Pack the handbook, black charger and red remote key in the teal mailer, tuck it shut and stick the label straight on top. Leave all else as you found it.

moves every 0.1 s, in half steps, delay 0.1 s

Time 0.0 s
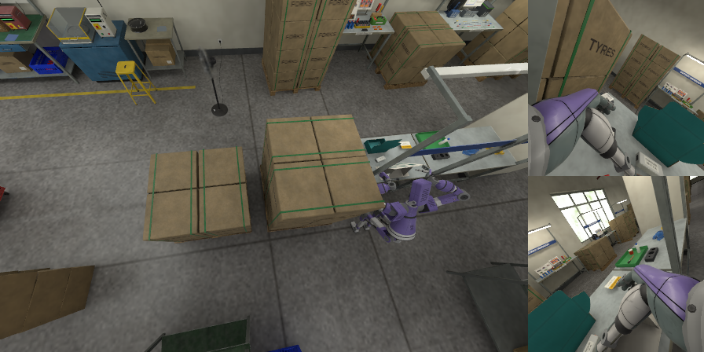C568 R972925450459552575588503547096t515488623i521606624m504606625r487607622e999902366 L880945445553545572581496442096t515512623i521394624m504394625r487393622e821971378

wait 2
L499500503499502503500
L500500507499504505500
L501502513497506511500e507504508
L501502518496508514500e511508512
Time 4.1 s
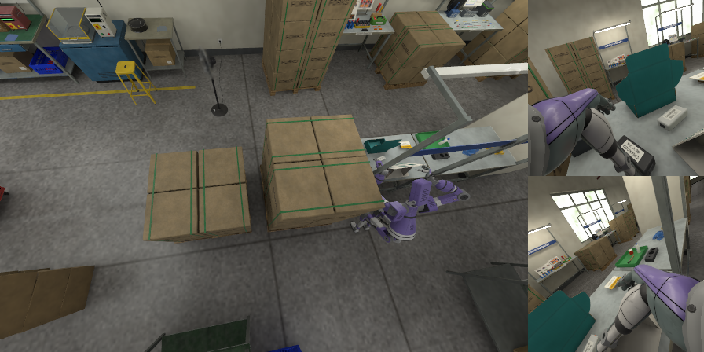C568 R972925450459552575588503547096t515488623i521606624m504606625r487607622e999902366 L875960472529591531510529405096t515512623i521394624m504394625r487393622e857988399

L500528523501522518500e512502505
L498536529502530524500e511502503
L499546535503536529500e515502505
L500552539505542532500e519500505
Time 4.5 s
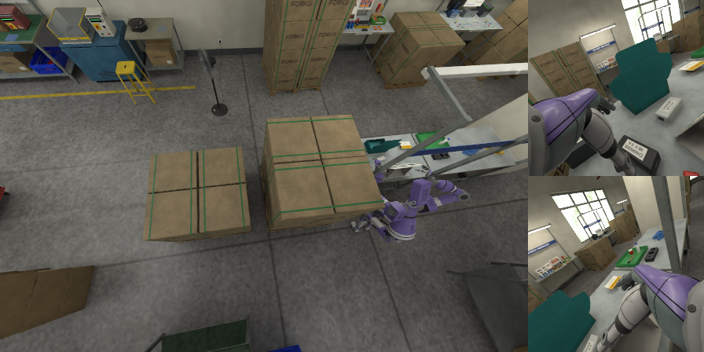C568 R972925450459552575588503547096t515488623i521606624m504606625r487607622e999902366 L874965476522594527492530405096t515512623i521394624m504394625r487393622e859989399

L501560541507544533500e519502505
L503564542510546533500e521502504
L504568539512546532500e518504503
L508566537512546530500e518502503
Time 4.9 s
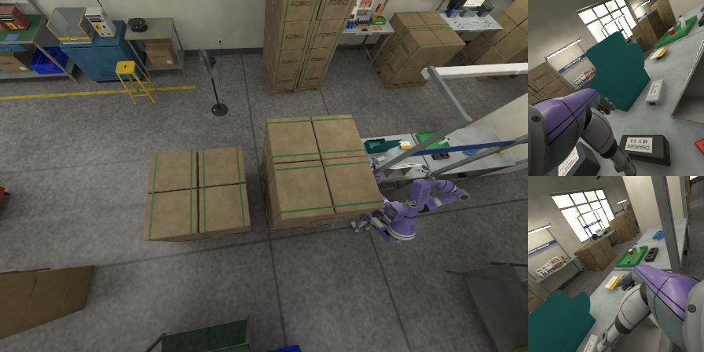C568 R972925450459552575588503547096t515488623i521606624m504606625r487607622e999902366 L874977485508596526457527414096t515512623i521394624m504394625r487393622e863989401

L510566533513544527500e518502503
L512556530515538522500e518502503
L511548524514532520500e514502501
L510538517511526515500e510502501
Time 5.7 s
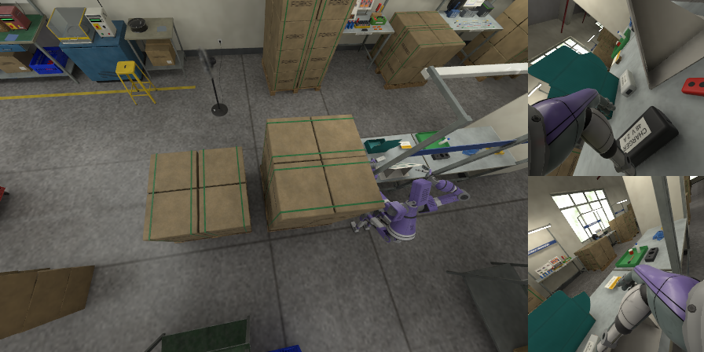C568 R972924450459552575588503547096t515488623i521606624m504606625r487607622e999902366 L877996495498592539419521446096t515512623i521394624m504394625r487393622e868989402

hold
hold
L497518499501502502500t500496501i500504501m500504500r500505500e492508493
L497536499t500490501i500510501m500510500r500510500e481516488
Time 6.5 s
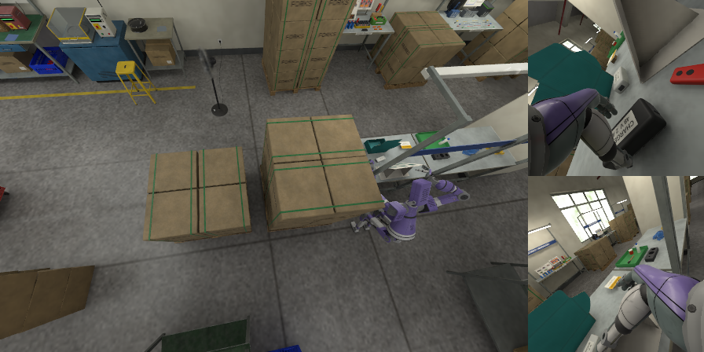C568 R972924450459552575588503547096t515488623i521606624m504606625r487607622e999902366 L876999495498592539417521448075t515498624i521409626m504408625r488408622e864992399

L500522500t500498500i500503500m500504500e489506493
L500518500t500488499i500507500e490506494
L500512500t500506499i500498500e494504497
hold
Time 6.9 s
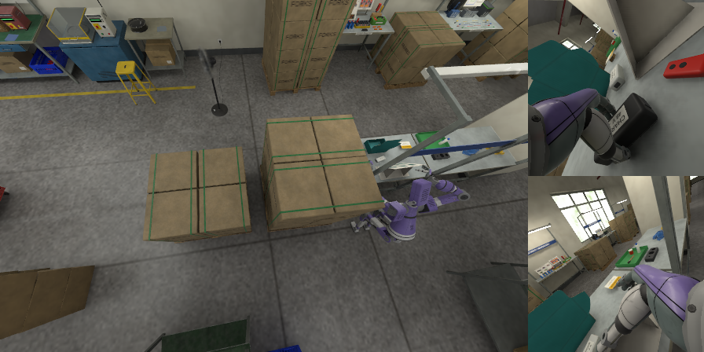C568 R972925450459552575588503547096t515488623i521606624m504606625r487607622e999902366 L876999494498592539417521448060t515488625i521415626m504411625r488411622e862993397

hold
Lt500497500i500502500m500503500r500503500
Lt501495500i500508500m500508500r500508500
Lt501494500i500511500m500512500r500512500
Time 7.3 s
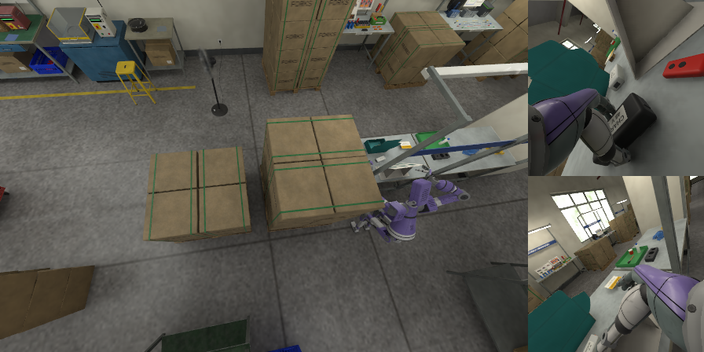C568 R972925450459552575588503547096t515488623i521606624m504606625r487607622e999902366 L876999495498592539417521448064t514492624i521414626m504413625r488412622e861993397

Lt500495500i500505500m500505500r500501500
Lt500493500m500501500r500501500
Lt501475497i500509499m500503499r500502500
Lt503460491i499519497m500509498r500505499
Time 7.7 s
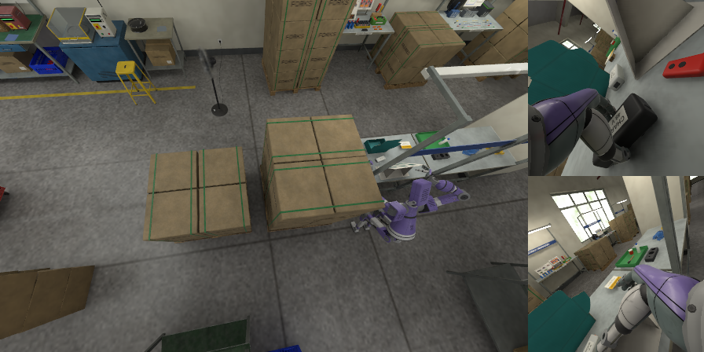C568 R972925450459552575588503547096t515488623i521606624m504606625r487607622e999902366 L876999495498592539417521448056t515490624i521419626m504418626r487417622e861993397

Lt504457488i499523495m500512497r500506499
Lt504456487i499525495m500515497r501507499
hold
L500498500t503458487
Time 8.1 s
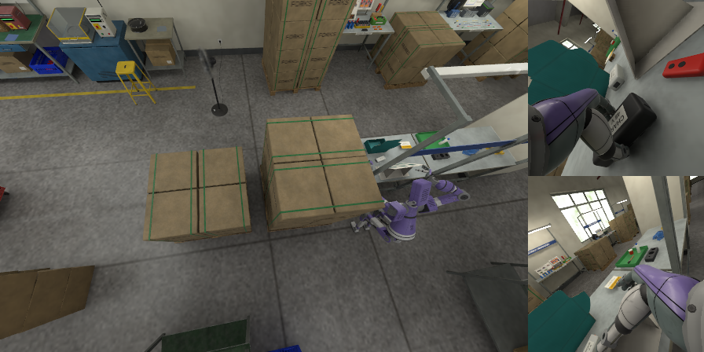C568 R972925450459552575588503547096t515488623i521606624m504606625r487607622e999902366 L876999494498592539417520448053t515487624i520420626m504419625r487417621e861993397

L500480500t503461489i500522495m501512497r500506500e490490503
L501456502t502466492i500519497m501511498r500505500e478478506
L501436502t500471493i500516497m501509498e468466509
L499438498t499474495i500514498m500508499r500504500e474466508
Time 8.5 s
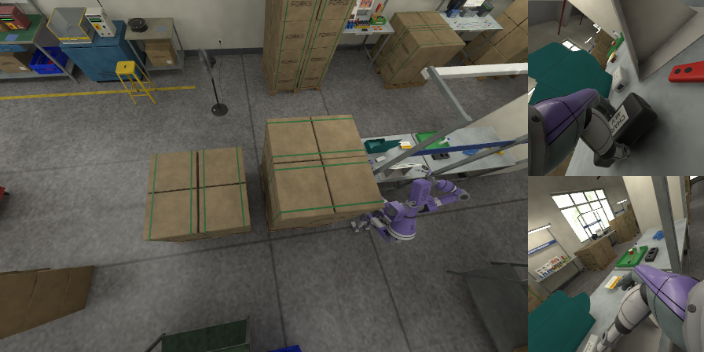C568 R972925450459552575588503547096t515488623i521606624m504606625r487607622e999902366 L876999495498592539417520448053t516487625i521420625m504419625r487418622e859991398

L499458498t499477496i500512498m500507499r500503500
L500482500t499478497i500511499m500506499
L500498500t498478497
Lt499474495i500513498m500507498
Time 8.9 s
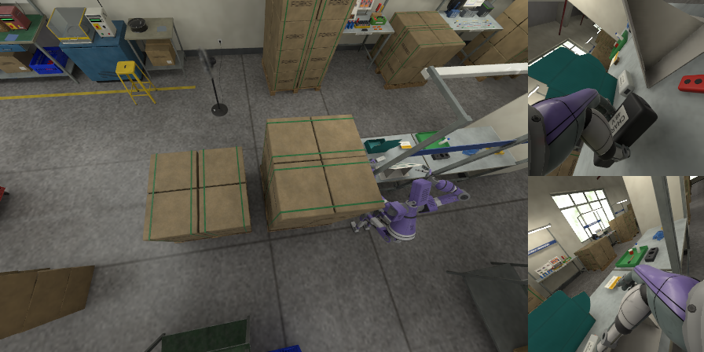C568 R972925450459552575588503547096t515488623i521606624m504606625r487607622e999902366 L876996495498592539417521448054t516488625i521420625m504419625r487418622e856987399

Lt500465492i500518497m500510498r501505500
R501494497 L500490500t501462490i500520496m501511498
R501484497e498480492 L500480500t501460489i499521496e499480498
R501470497e496464489 L499466498e500464496
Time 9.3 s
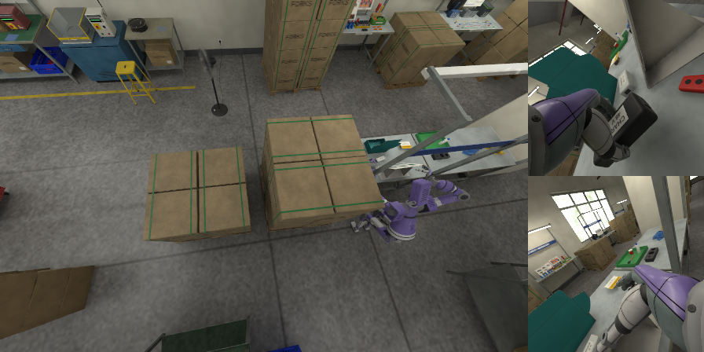C568 R972924450459552575588503547096t515488623i521606624m504606625r487607622e999902366 L876996495498592539417521448053t516488625i521420625m504419625r488418622e856987399

R501460497e493450488 L499456498t500462490e501452495
R502454499e493450488 L501452497t500465491i500519497r500505499e502448496
R500446500e493448488 L502442499t500468492i500517497m500509498e502444499
R500446500e493450488 L500444500501500502500t499471494i500515498m500508498r500504499e502444499
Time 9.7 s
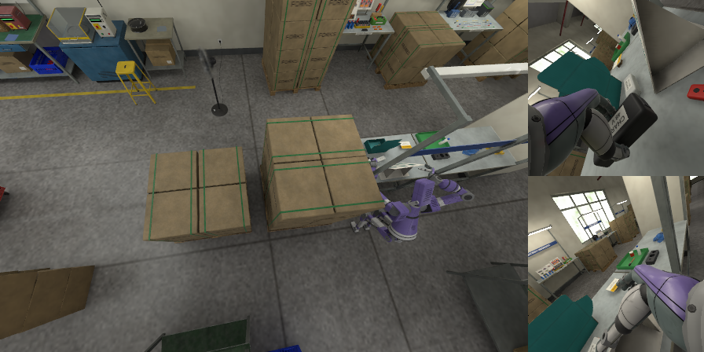C568 R972915449459552575588503547096t515488623i521606624m504606625r487607622e999893363 L876987494498592540417521448053t515488625i521420625m505419625r488418622e856978399

R499452498e495452491 L500450500t499472494i499514498e503448498
R500458500e496454493 L500456500t499473495i499513498e503452498
R500458500503500501500e496454493 L500456500t499474495m500507499e503452498
R502458499e496454493 L502454499r500503500e503452498
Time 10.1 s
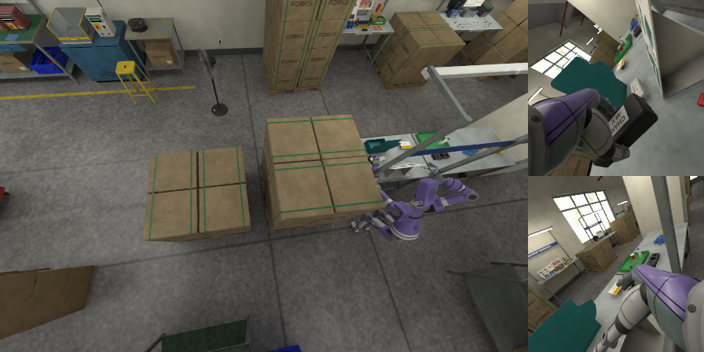C568 R972906449459552575588503547096t515488623i521606624m504606625r487607622e999883361 L876978495497592540417520448053t515488625i521420625m504419625r488418621e857967398

R501456497e496454493 L502454499e503450498
R499456498e496454493 L500454500t500472494i500514498m500508499r500504500e503450498
R500454500e496454493 L500454500t500470494i500516498e503450498
R500456500e496454493 L500454500502500499500t500469493m500509498e502452496
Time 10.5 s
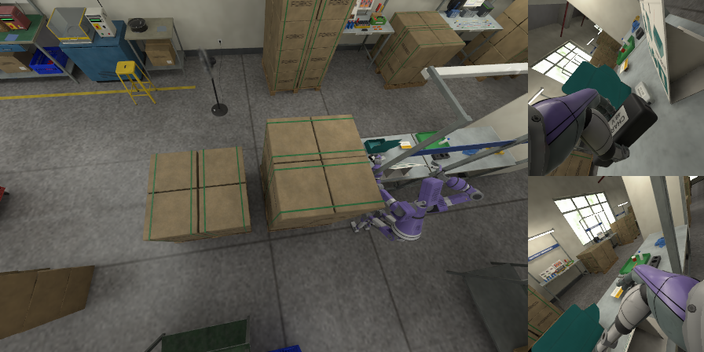C568 R972896449459551575588503547096t515488623i521606624m504606625r487607622e999874359 L876967495497592540417520448053t515488624i521420625m504419625r487418622e857957398

R502456499e496452493 L502452499t500468493i500517497m500510498e502450496
R501456497e496450493 L499454498e505448497
R502452499e495448491 L500450500e505442497
R500454500e493448492 L500452500e505442497
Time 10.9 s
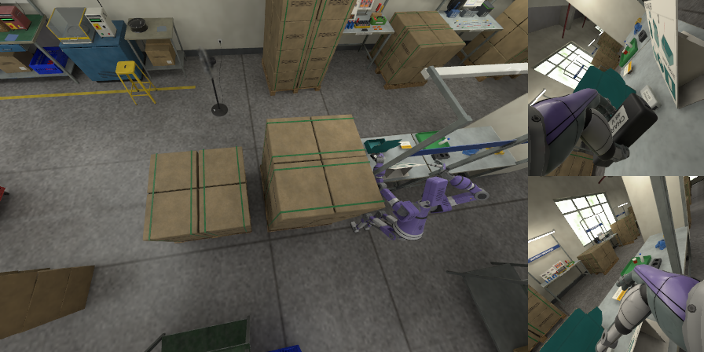C568 R972887449458551575588503547096t515488623i521606624m504606625r487607622e999864358 L876958495498591541417521448053t515488624i521420625m504419625r487418622e858946397

R499456498e493450492 L500452500e505442497
R499456498e493448492 L499454498e507442496
R502456499e494448494 L499456498e509440495
R500456500e493444492 L501456497t500469493i499516497m501509498e510436494
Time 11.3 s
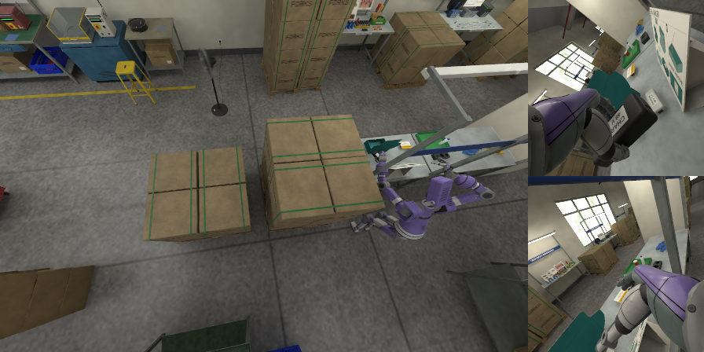C568 R972879449458551575588503547096t515488623i521606624m504606625r487607622e999853356 L876950495498591541417521448053t515488624i521420625m504419625r487418622e859935397

R500464500e493442495 L502462499e512434493
R499474503e492446498 L502474499e514438492
R499486503497500499500e493462500 L500488500497500499500e511456496
R499498503e494484501 L499502498e507482500
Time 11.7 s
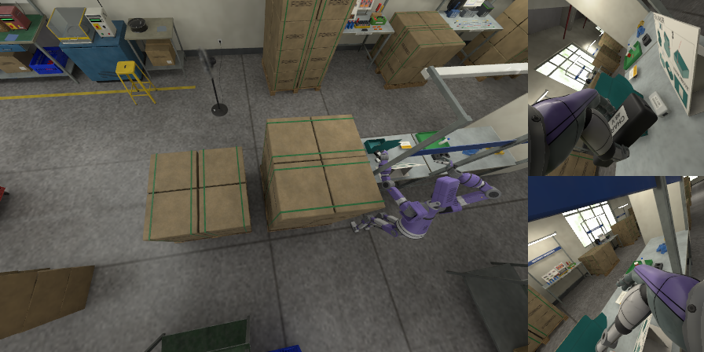C568 R972870449458551575588503547096t515488623i521606624m504606625r487607622e999842355 L876942495498591541417521448053t515488624i521420625m504419625r487418622e862922395

R501504502 L499504498
hold
hold
hold
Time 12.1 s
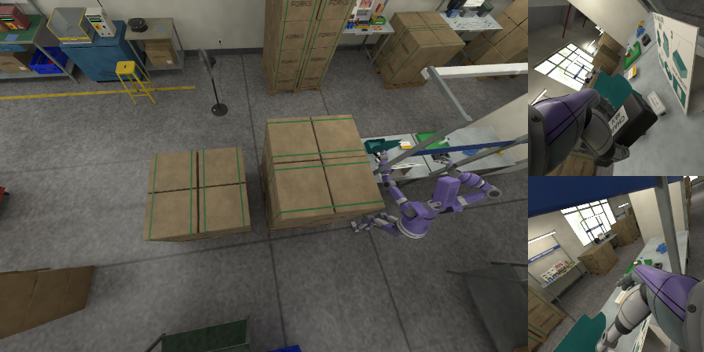C568 R972871450459552575588503547096t515488623i521606624m504606625r487607622e999840356 L876943495498592539417521448053t515488624i521420625m504419625r487418622e863920395

hold
R500500500499500503500
R502504499499500510500
R502512496495498519500e516512495
R502520496490496531500e524520493
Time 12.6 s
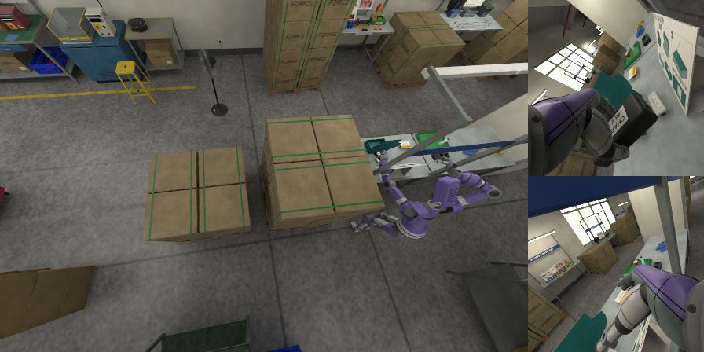C568 R972871450457551574588506547096t515488623i521606624m504606625r487607622e999840356 L876943495498592540417521448053t515488624i521420625m504419625r487418622e863920395

R500524496487494542500e533528493
R496528493485494555500e541538495
R490526490482494566500e547548494
R484524488479494576500e551558496
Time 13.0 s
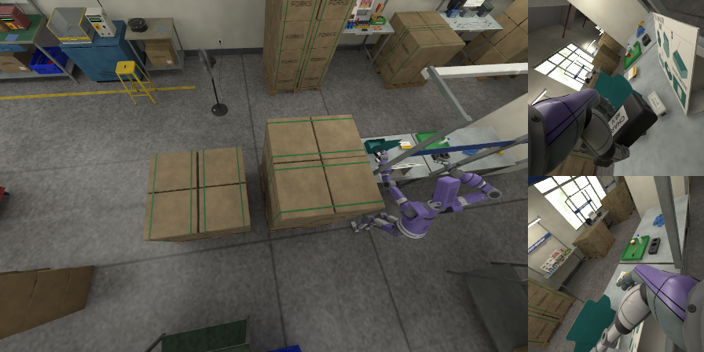C568 R972875449444545570583529548096t515488623i521606624m504606625r487607622e999846355 L876943495498592540417521448053t515488624i521420625m504419625r487418622e863920395

R479516487478492586500e555568499
R471506486478492598500e556580500
R470492487476492606500e553590504
R472478488471490618500e550604511
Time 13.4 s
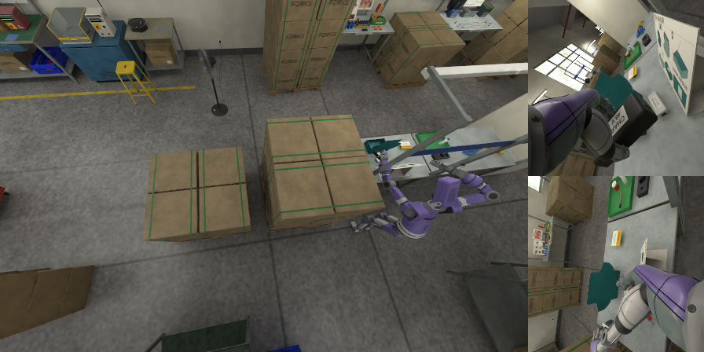C568 R966878446421511561543580542096t515488623i521606624m504606625r487607622e999859354 L876942495498592540417521448053t515488624i521420625m504419625r487418622e863920395

R479460491471490625500e543608515
R489452497466490633500e535616521
R503450505460490636500e522626534
R516450516456490641500e513632539 L500498500
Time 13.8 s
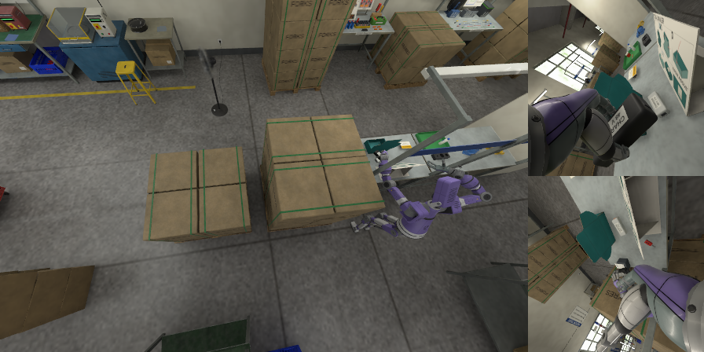C568 R962870444433457560461590522096t515488623i521606624m504606625r487607622e999880357 L876943495498592540417521448053t515488624i521420625m504419625r487418622e863920395

R528464528451488639500
R535484540445488638500
R530508552439486634500
R516538560432484631500
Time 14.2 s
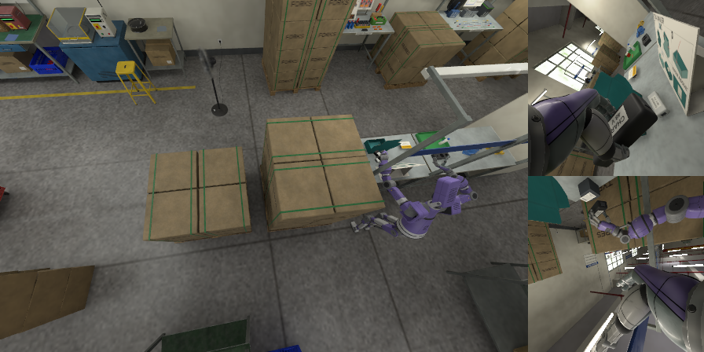C568 R969861450484439578402519495096t515488623i521606624m504606625r487607622e999905366 L876943495498592540417521448053t515488624i521420625m504419625r487418622e863920395

R492564562428482620500 L500498500
R461588557423480611500
R431602544420478597500e415586572
R403610528418476582500e412568567
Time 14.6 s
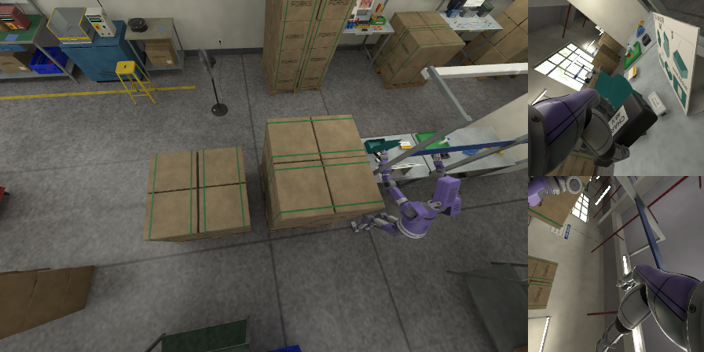C568 R969875464509486599425434497096t515488623i521606624m504606625r487607622e999928380 L876943495498592540417521448053t515488624i521420625m504419625r487418622e863920395

R381618518418480561500e405550568
R373626511419486532500
R368630500424486504500
R365628478428482486500
